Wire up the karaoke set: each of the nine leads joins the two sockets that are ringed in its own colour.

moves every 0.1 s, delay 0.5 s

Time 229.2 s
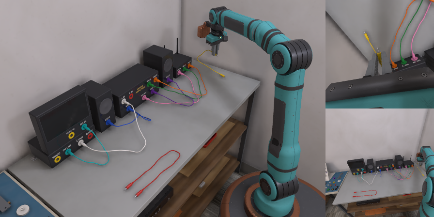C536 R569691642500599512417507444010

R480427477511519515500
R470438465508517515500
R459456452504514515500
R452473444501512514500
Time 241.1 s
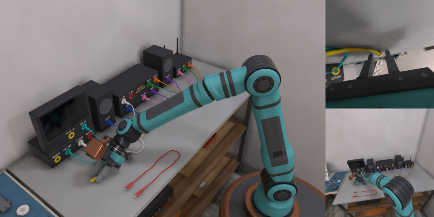C536 R426732453441556442570501429029

hold
hold
R505486504
R508474507
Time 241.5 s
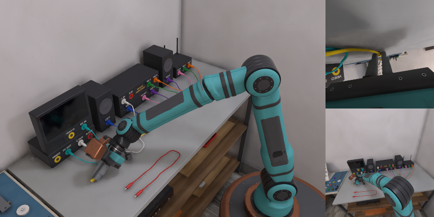C536 R426732453441556442570500429011

R510462511501503496500
R509459511501506490500
R506464510503510485500
R502470509504513482500
R499475508506516482500
R496478507507519483500
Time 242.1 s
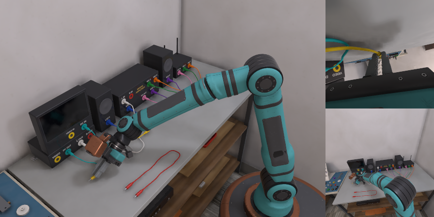C536 R428727454441556442570500429010

R492480506508521485500
R489483505508523487500
R485487504509525490500
R482491503509526492500
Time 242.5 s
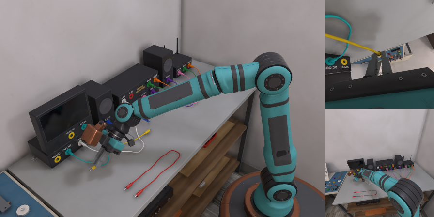C536 R429717457445567450561492421010

R480494502510527495500
R479497501510528497500
R480499501510529500500
R480501501510530503500
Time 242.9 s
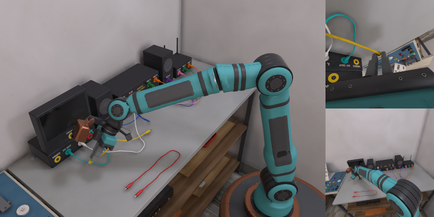C536 R426711459449580469540490409010

R480501501509529507500
R480501501509529510500
R480503502508528514500
R481503502508527516500
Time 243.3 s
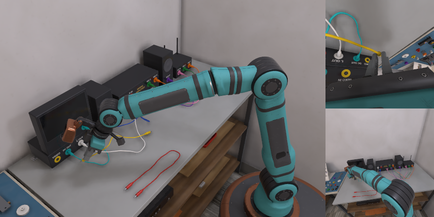C536 R419710459449586493510498401010

R481503503507525519500
R480504504506522521500
R478506507504519521500
R475510509503516520500
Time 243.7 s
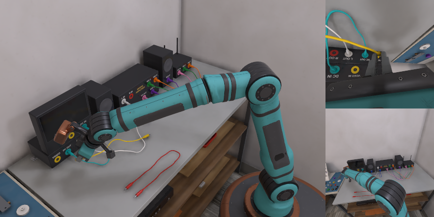C536 R413711460445581520477508403010

R475512512502511514500
R478513513
R486508510
R493504506500501502500
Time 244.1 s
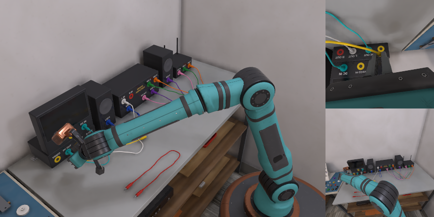C536 R406713461439567542449507414010

hold
hold
hold
hold
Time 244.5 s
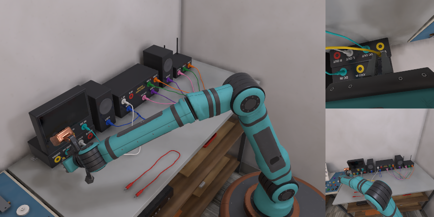C536 R398717465435557551439501421010

hold
R500505501
R499511502
R497517504
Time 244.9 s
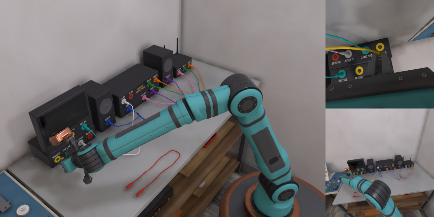C536 R396718465435556551439500421010

R495519506500500499500
R493515507
R492510508
R492504507
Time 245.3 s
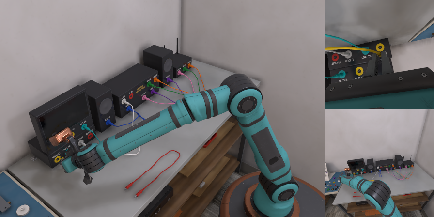C536 R396719466435556551439500421010

R493500506
R494498506
R494498506
R495498506
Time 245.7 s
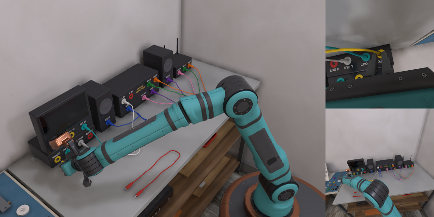C536 R394725467435557551439501421010

R495499505
R495499505
R495499505
R494499505
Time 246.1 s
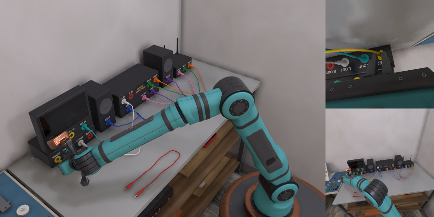C536 R392726469435557551439501421010

R494499505
R493499506
R492500507500500501500
hold
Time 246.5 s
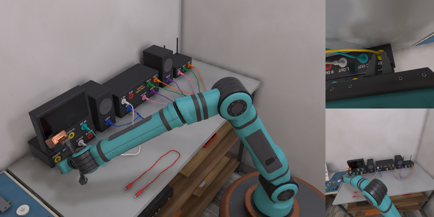C536 R390726471435557551439501421010

hold
hold
R498499502
R500499501
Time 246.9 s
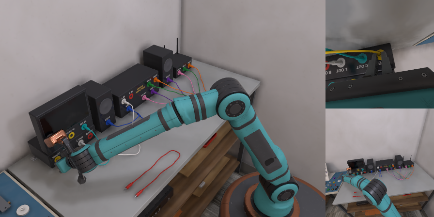C536 R388726472435557551439501421010

R502498500
R503498500
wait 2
R502498500500501500519
hold
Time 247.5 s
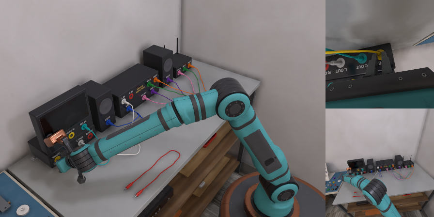C536 R388726472435557551439500421010

hold
hold
R502496500
R507487497
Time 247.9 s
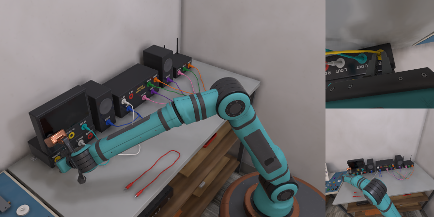C536 R388726472435556550439500421010

R514476494500501500500
R528465493499506500500
R541460496497512499500
R551465503495522498500
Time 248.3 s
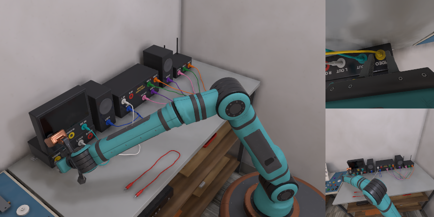C536 R388726472435556551438500421029

R555473510494529497500
R556484514493534497500
R556490517492537496500
R557494519492538496500
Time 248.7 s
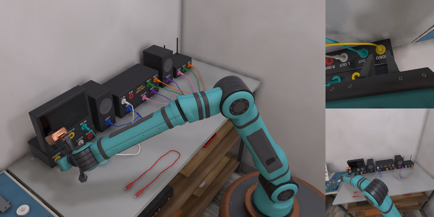C536 R392720470436557552437500422029

R557495521492538496500
R557496521492538496500
R557496521493537496500
R556496520493533496500
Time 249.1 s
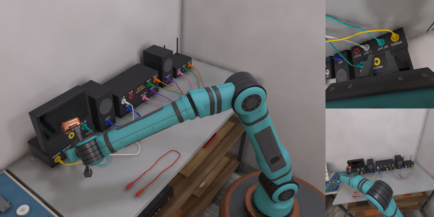C536 R409711472453561564418497443029

R554496520495528497500
R548496518496519498500
R539497514
R526498509
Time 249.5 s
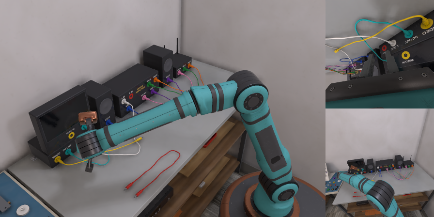C536 R427710478484569571402496481029

R514499505500502499500
hold
hold
hold
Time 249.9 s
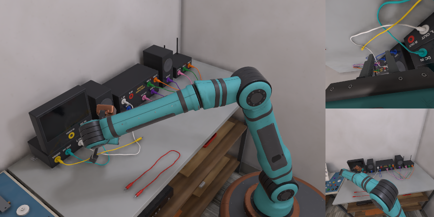C536 R444709484508574567401499513029

hold
R509501511
R516503522500501500500
R523505532502510499500
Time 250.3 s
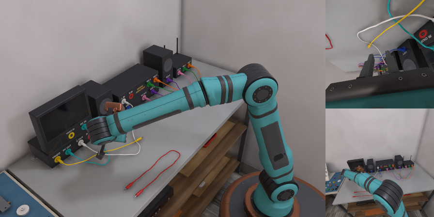C536 R450709487512574566402500517029

R526507535504520498500
R525508533507529497500
R523509530508534496500
R521509526509535496500
R518510523508532496500
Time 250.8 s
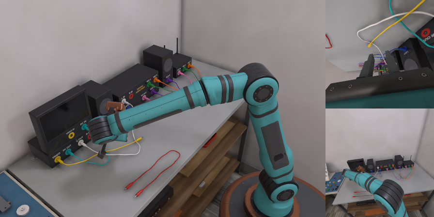C536 R452709489512574566402500518029

R515515519506524497500
R512518514503515498500
R508515509
R505508504
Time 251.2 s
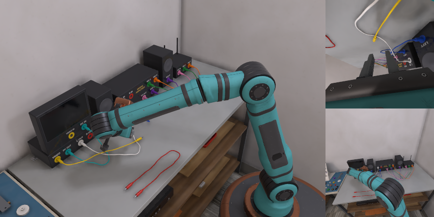C536 R460712500532570564410501543029

hold
hold
hold
R503508502501500499500
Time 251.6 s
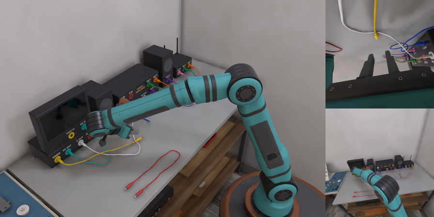C536 R465717507552564556427500568029

R505518504502501498500
R506526505
R505528504
R504525503501500499500
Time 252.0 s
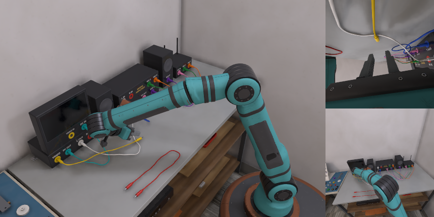C536 R466719508554564555428500570029

R503520501
R502512501
hold
hold
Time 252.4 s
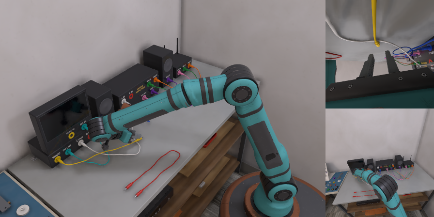C536 R467725509555562556429500570029

R501499500
hold
hold
R501499500500500500470
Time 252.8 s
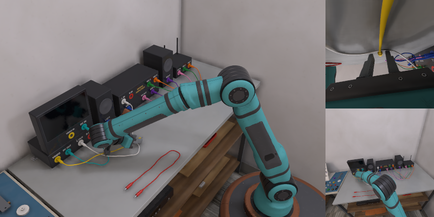C536 R467732509556561556429500570029

hold
hold
hold
hold
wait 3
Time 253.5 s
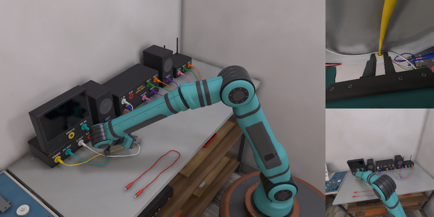C536 R467732509556561557429500570011

R499489498
R496479495
R494472493499499502500
R494472492499498504500
R496479495
R498488497
hold
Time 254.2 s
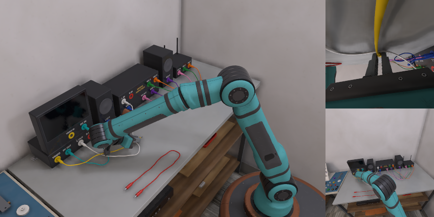C536 R467731509556561557429500570011

hold
hold
hold
R497489497499495503500
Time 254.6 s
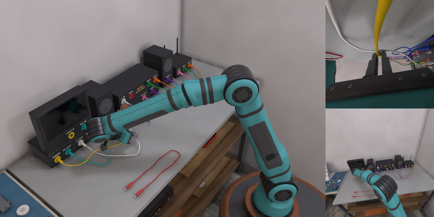C536 R465723507553563557428498569010

R492479493498488506500
R486470488496479509500
R482466486495472510500
R478468485496467510500
R475470483497464509500
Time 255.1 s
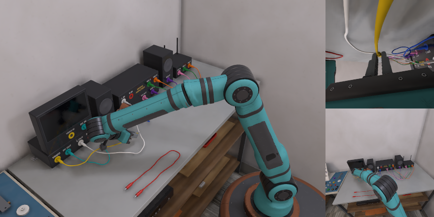C536 R464723507552563557427498569010

R472473482498462507500
R470475480500461506500
R468478479502461504500
R466481478504461503500
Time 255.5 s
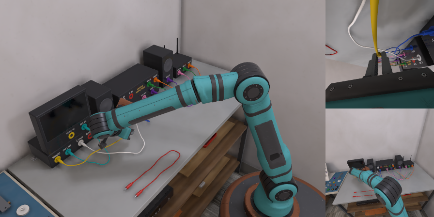C536 R459714503533570564414494550010

R465484478505461502500
R464486478507461501500
R463487477508462501500
R462488477510462500500
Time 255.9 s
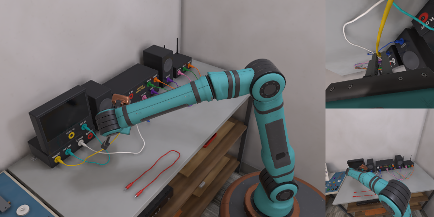C536 R450706497499572569401488511010

R460490478511463500500
R458492480512464500500
R454497484511470500500
R453502490510476500500
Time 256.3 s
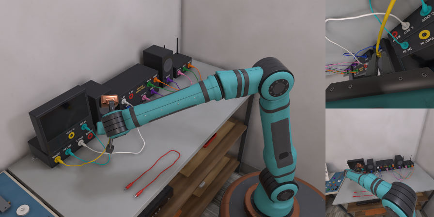C536 R438701490468568566406488468010

R458508499
R468510506
R481508508501497501500
hold
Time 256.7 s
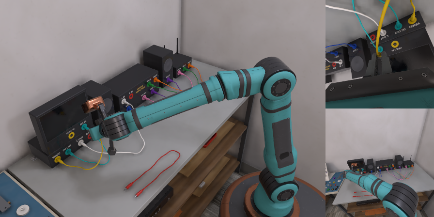C536 R425698483444561556427495432010

hold
hold
hold
hold
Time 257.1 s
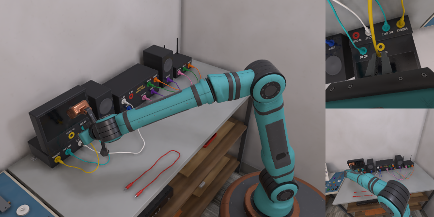C536 R411700483435557551438500421010

R500505502
R498512503
R495518505501500500500
R493519507501500501500
R492515508
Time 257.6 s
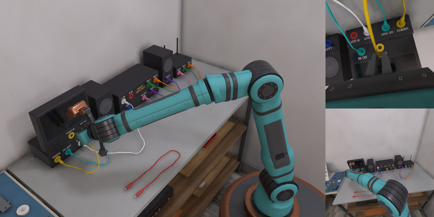C536 R410701483434557550439500421010

R491510508
R492504507
R493501506
R494499505
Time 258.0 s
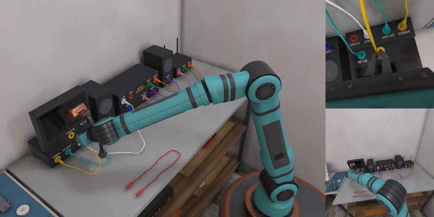C536 R409705484435556551439500421010

R495498505
R494498505
R494498505
R494499505
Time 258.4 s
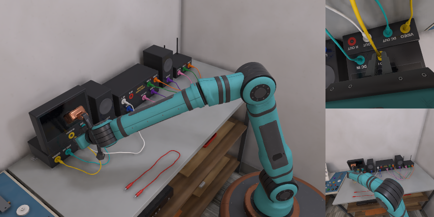C536 R406709487434556551439500421010

R495499505
R494499506
R493500507
R493500506
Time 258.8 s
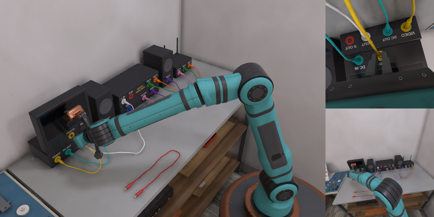C536 R403709489434556551439500421010

R492500507
R492500507
hold
hold
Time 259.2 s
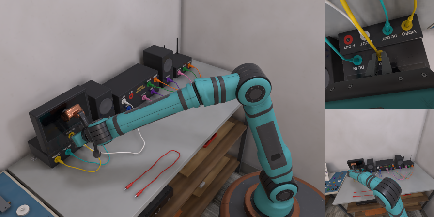C536 R402709490434556551439500421010

R498500503
R500499501
R501499500
R502499500
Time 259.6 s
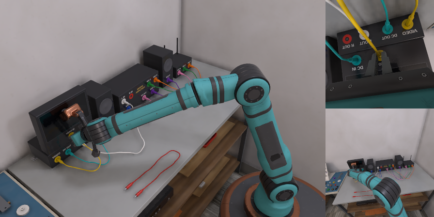C536 R401709490435556551439500421010

R502498500
hold
hold
R502498500501501500518
hold
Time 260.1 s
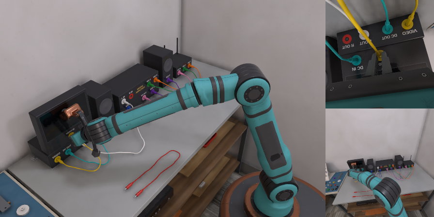C536 R401709490434556550439500421010

R502498500
hold
R505492498
R511481493
R522471485499497498500
